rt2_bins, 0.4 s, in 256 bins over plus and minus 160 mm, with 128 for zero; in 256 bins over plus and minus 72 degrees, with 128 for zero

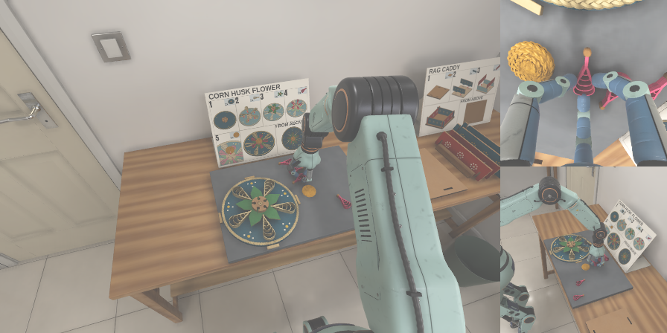R 534 -168 37, 0 0 -100, 100 -9 0, 22, tips 0 -18 147, 17 10 147, -17 10 147. Base. Camera 47 188 755, 62 -19 -76, -29 -96 0

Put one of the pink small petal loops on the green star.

0 127 129 138 128 128 128 245 128 133 126 122 125 125 134 125 125 128 128 128
